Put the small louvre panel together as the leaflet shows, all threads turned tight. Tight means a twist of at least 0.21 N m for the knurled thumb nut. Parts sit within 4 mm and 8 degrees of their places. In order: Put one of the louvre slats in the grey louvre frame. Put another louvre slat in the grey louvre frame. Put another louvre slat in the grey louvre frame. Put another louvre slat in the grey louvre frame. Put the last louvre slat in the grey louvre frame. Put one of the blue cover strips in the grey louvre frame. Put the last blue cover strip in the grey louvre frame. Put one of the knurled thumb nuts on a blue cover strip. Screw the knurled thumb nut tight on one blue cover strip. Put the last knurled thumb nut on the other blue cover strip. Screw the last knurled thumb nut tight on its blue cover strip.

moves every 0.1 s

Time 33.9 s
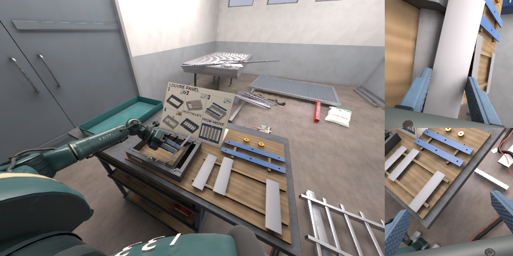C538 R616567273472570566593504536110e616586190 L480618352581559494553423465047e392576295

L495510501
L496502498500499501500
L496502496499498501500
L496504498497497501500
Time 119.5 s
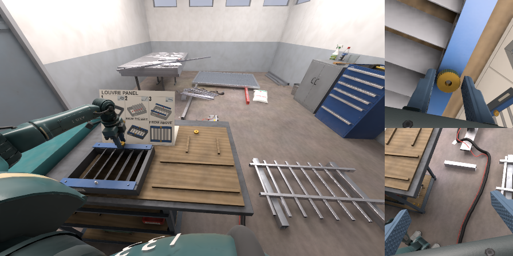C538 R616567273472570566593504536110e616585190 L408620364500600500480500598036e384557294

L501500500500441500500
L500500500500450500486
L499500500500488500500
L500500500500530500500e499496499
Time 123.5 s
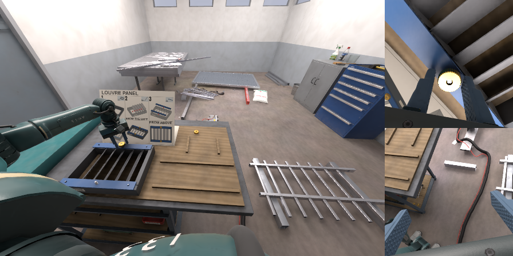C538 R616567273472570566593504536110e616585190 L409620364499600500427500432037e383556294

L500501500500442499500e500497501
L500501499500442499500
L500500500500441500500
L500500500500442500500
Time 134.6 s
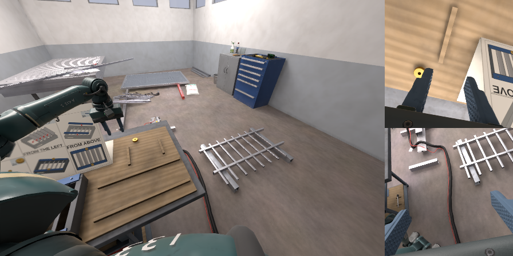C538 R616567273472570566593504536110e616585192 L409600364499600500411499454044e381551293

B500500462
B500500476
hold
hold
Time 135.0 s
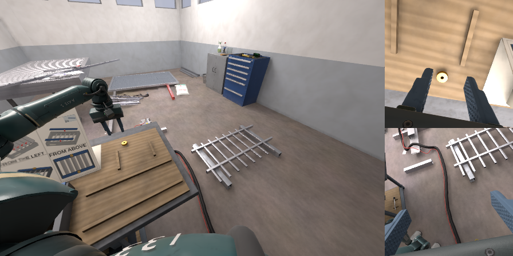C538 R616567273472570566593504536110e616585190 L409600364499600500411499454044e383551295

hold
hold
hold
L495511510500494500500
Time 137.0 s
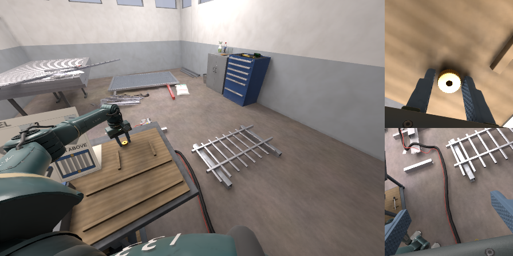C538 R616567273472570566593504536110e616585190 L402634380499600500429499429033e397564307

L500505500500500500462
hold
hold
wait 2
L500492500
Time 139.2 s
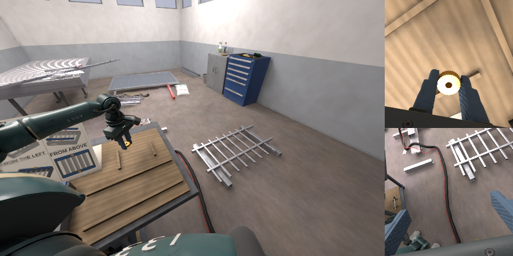C538 R616567273472570566593504536110e616585190 L422611354500600500474500403028e381554291

B500500514
B500500525
B500500535
B500500545
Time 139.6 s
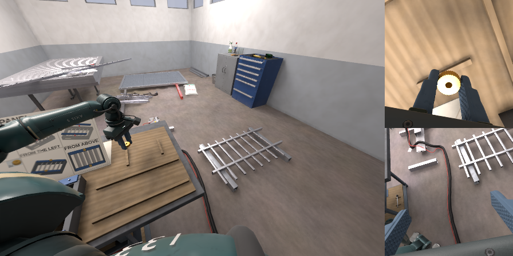C538 R616567273472570566593504536110e616585188 L422611354500600500474500403028e382554293

B500500553
B500500562
B500500568
B500500574
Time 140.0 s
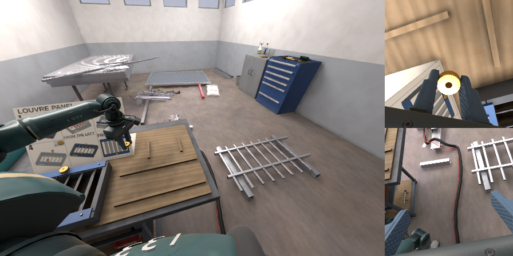C538 R616567273472570566593504536110e615585187 L422611354500600500474500403028e383553294

B500500579
B500500582
B500500584
B500500584
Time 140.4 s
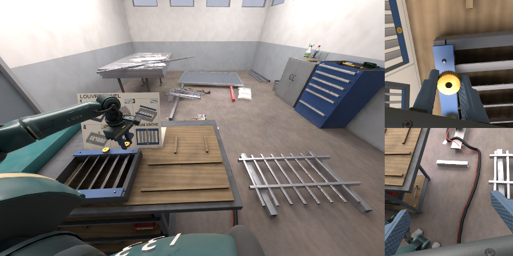C538 R616567273472570566593504536110e615585186 L422612354500600500474500403028e383553295

B500500583
B500500581
B500500577
B500500572
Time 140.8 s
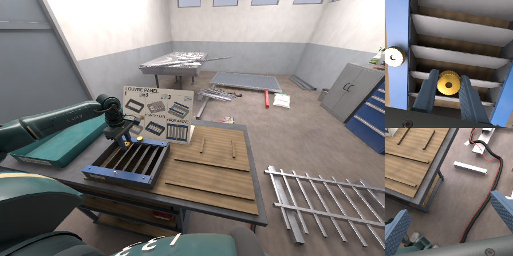C538 R616567273472570565593504536110e615585187 L422612354500600500474500403028e383553294

B500500566
B500500559
B500500551
B500500542
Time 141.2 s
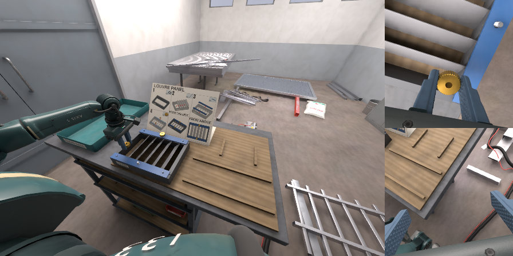C538 R616567273472570566593504536110e616585188 L422612354500600500474500403028e382553293

B500500532
B500500522
B500500512
hold
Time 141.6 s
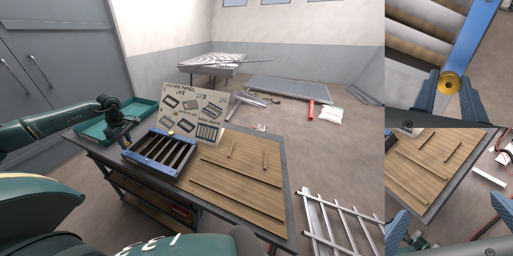C538 R616567273472570566593504536110e616585190 L422612354500600500474500403028e381553291

hold
L501499499500499500500
L504498497500492500500
L508497494500484500500
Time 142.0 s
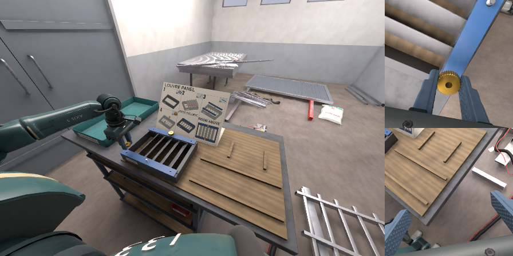C538 R616567273472570566593504536110e616585190 L423611353500600500481500402028e381553291

L510496492500481500500
L510495491500480500500
L510495491500480500500
L510496492500480500500
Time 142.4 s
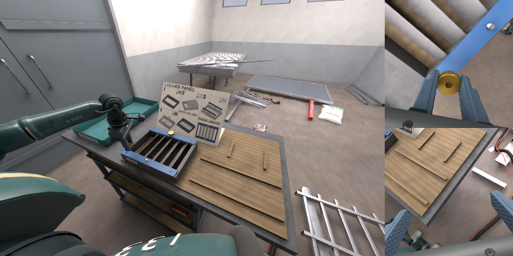C538 R616567273472570566593504536110e616585190 L428609350500600500510500400028e381553291

L510497492500480500500
L511497492500480499500
L511498491499481499500
L510499492499480500500
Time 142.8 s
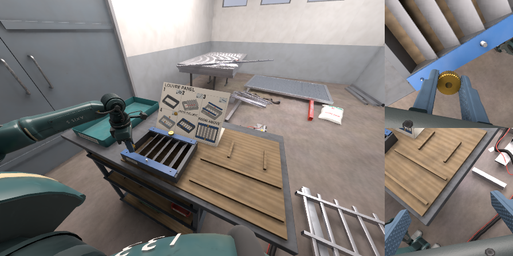C538 R616567273472570566593504536110e616585190 L432608346500600500537500407028e381553291

L510500492500480500500
L510501492500480500500
L510502491500480500500
L511503492500480500500
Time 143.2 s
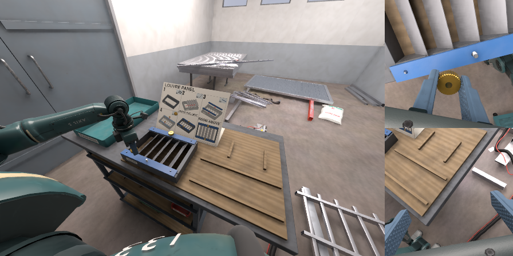C538 R616567273472570566593504536110e616585190 L436609343500600500563500422028e381554291

L511503492500480500500
L510504492500480500500
L510505492500480500500
L510506492500480500500
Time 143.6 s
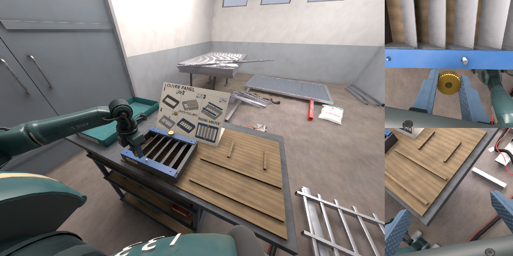C538 R616567273472570566593504536110e616585190 L440611339500600500582500443028e382555292

L511507491500480500500
L511507491500480500500
L511507492500480500500
L509506493500482500500
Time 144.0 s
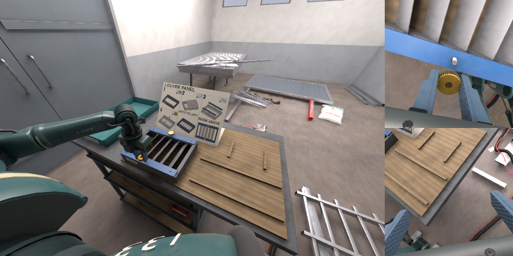C538 R616567273472570566593504536110e616585190 L445614336500600500595500469028e383557293

L506504495500488500500
hold
hold
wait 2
L499499500
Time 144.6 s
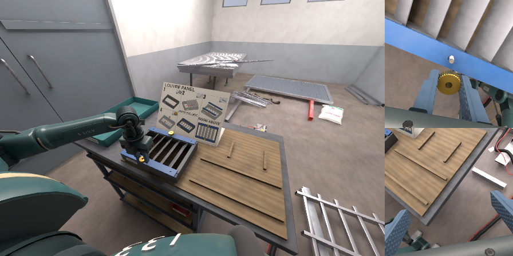C538 R616567273472570566593504536110e616585190 L446614335500600500597500475028e383558294

hold
L499499500
hold
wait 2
L502502507
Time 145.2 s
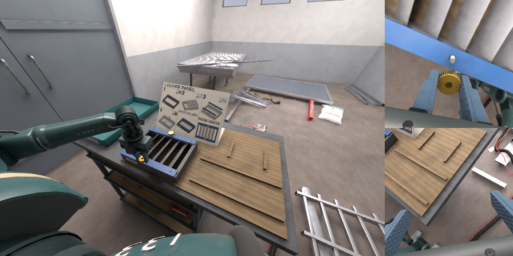C538 R616567273472570566593504536110e616585190 L446614335500600500597500475028e383558293

L504505514499501500500
L504507513
L503508509
L501508504
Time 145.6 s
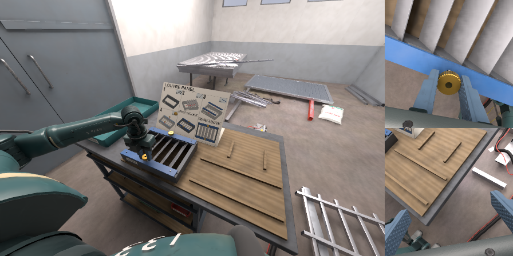C538 R616567273472570566593504536110e616585190 L447617340500600499597500475028e386560296

L500509501
L500509500
L500508500
L500505500
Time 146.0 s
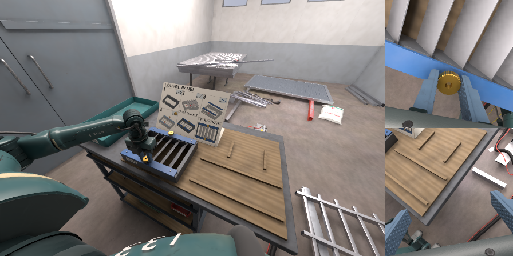C538 R616567273472570566593504536110e616585190 L447620340500600500597500475028e386562297

L500502500
hold
hold
L500502500500522500504
L500502500500545500500e499495501
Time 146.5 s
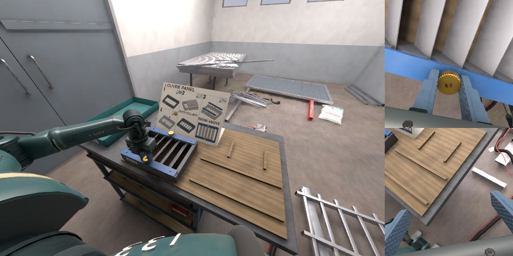C538 R616567273472570566593504536110e616585190 L447620340500600500590500456028e386562297

L500502500500557500500
L500502500500558500500
L500502500500558500500
L500502500500557500500
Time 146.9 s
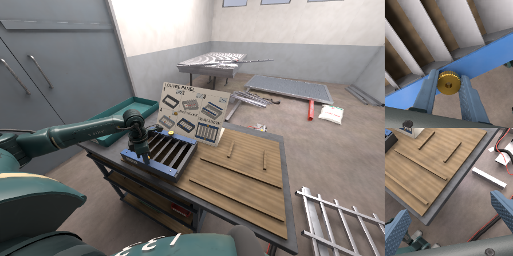C538 R616566273472570566593504536110e616585190 L447620340500600500530500405028e386560297

L500502500500558500500
L500502500500558499500
L500502501500558500500
L500502501500558500500
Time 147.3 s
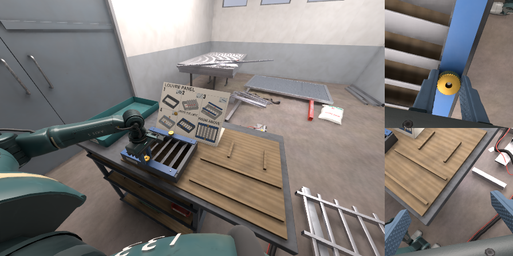C538 R616566273472570566593504536110e616585190 L447620340500600500451500413028e386560297

L500502501500558500500
L500501501500558500500
L500501501500558500500
L500501501500558500500
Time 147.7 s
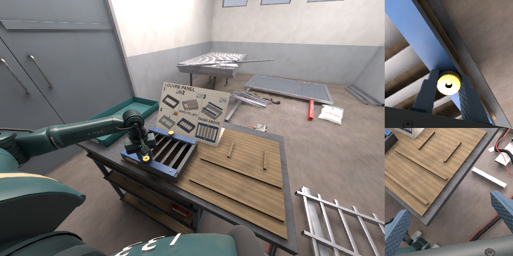C538 R616566273472570566593504536110e616585190 L447620340500600500403500476028e386559297

L500501501500558500500
L500501501500557500500
L500501501500557500500e500496501
L500501501500554500500
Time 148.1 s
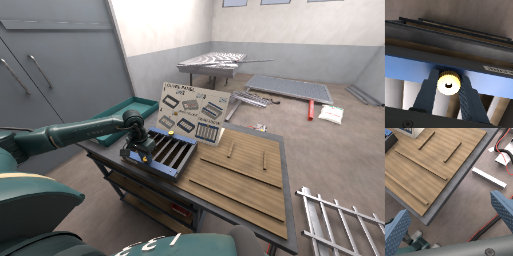C538 R616567273472570566593504536110e616585190 L447620340500600500415500553028e386558297

L501501501500536500500
hold
L501501501
hold
L501501501500500500510
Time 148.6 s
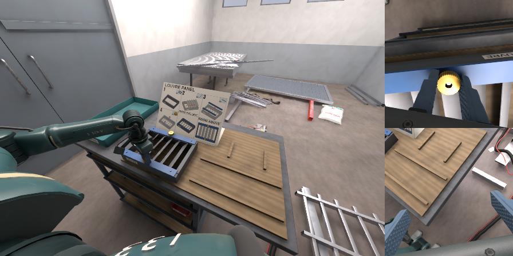C538 R616567273472570566593504536110e616585190 L447620340500600500429500570028e386558297

L501500501500500500509
L500499500500497500500
L499498499500477500500
L500499499500456500500
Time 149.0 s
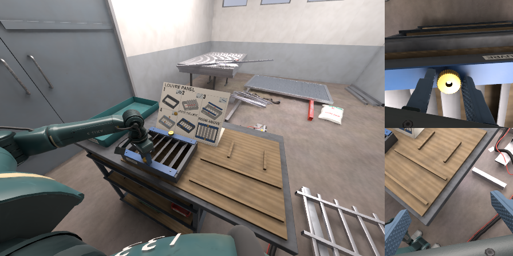C538 R616567273472570566593504536110e616585190 L447620340500600500421500561037e386558297

L500500500500445500500
L500501500500443500500
L500500500500442500500
L500500500500442500500
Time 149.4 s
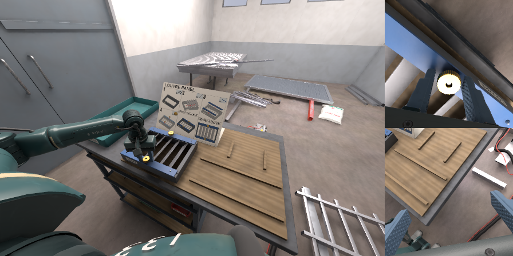C538 R616567273472570566593504536110e616585190 L447620340500600500401500485037e386559297

L500500500500441500500
L500500500500442500500e499497500
L500500500500442500500
L500500501500442500500
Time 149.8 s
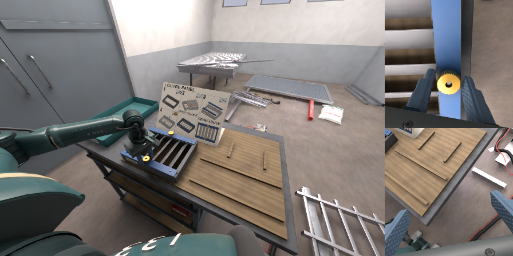C538 R616567273472570566593504536110e616585190 L447620340500600500444500417037e386559297

L500500500500442500500
L500500500500442500500
L500500500500441500500
L500500500500441500500
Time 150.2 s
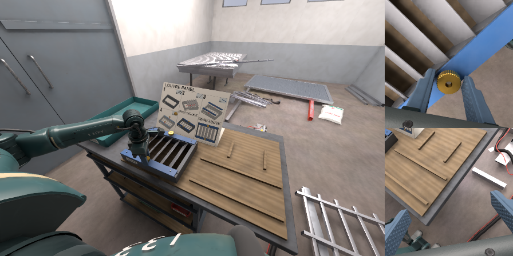C538 R616567273472570566593504536110e616585190 L447620340500600500524500403037e386560297

L500500500500442500500
L500500500500443500500
L500500500500442500500
L500500500500442500500
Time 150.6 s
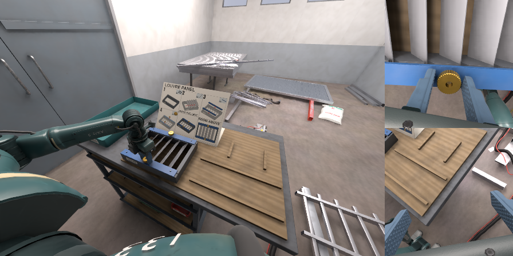C538 R616567273472570566593504536110e616585190 L447620340500600500588500452037e386561296

L500501499500442500500
L500500500500442500500
L500500500500443500500
L500500500500442500500e501499501
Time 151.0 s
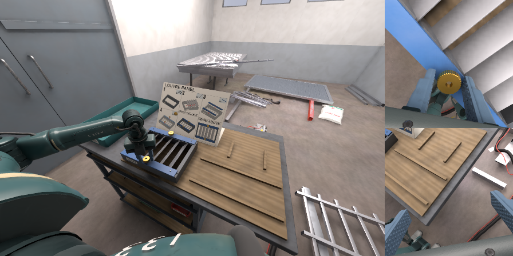C538 R616567273472570566593504536110e616585190 L447620340500600500595500532037e386562296

L500500500500442500500
L500500500500442500500
L500500499499442500500
L500500500499442500500
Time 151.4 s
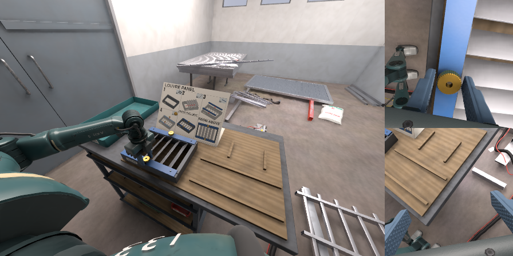C538 R616567273472570566593504536110e616585190 L447620340500600500540500592037e386562296

L500500500500442500500
L500500500500450501486
L500500500500488500500
L500501500500530500500
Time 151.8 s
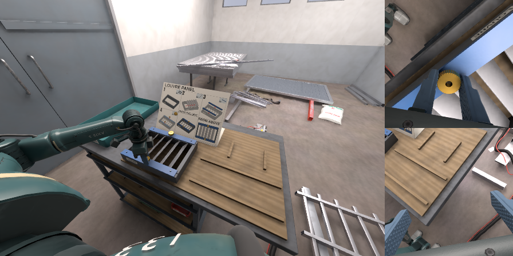C538 R616567273472570566593504536110e616585190 L447620340500600500483500599029e386563296

L500501500500553500500
L500500500500558500500
L500500500500558500494
L500500500500559500500
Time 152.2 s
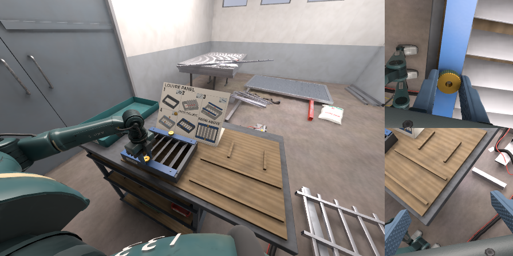C538 R616567273472570566593504536110e616585190 L447620340500600500557500582028e386563296

L500500500500559500500e499495501
L500500500500559500500
L500500500500558500500
L500500500500558500500
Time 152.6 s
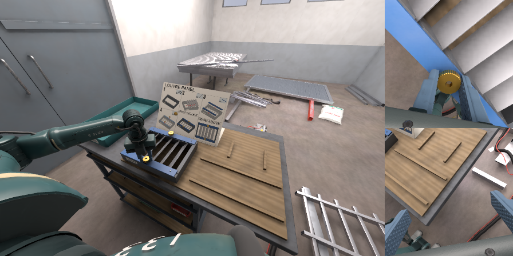C538 R616567273472570566593504536110e616585190 L447620340500600500599500512028e386561296

L500500500500558500500
L500500500500558500500
L500500500500558500500
L500500500500558500500
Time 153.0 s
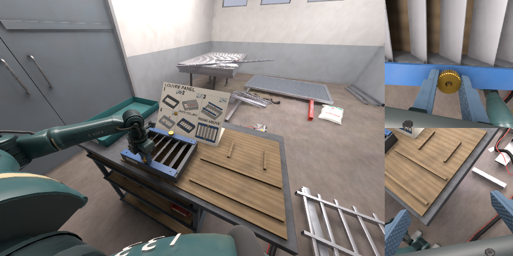C538 R616567273472570566593504536110e616585190 L447620340500600500576500435028e386561297

L500500500500559500500
L500500500500559500500
L500500500500558500500
L500500500500558500500
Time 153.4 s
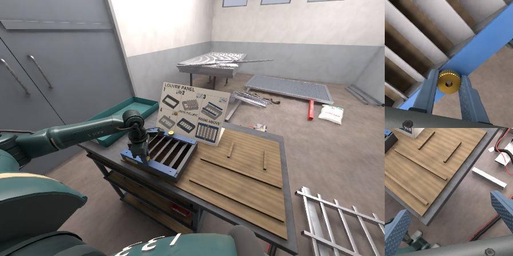C538 R616567273472570566593504536110e616585190 L447620340500600500502500400028e386560297

L500500500500558500500e500496501
L500500500500558500500
L500500500500559500500
L500500500500559500500
